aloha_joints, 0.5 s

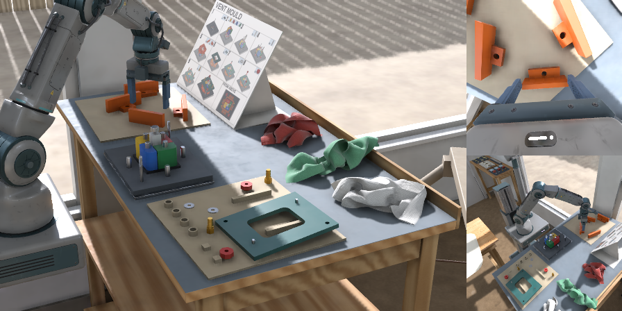R joints -22 32 21 90 -12 60 6, 491 332 918, 0 0 -100, 66 -75 0, 96. Torso joints 427. Base. Camera -124 -1539 1674, 38 82 -43, 91 -43 0
[-0.393, 0.553, 0.374, 1.577, -0.218, 1.055, 0.102, 0.87, 0.427, 0.000, 0.000, 0.000]

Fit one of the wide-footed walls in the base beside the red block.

[-0.404, 0.593, 0.358, 1.610, -0.233, 0.982, 0.124, 0.87, 0.427, 0.000, 0.000, 0.000]
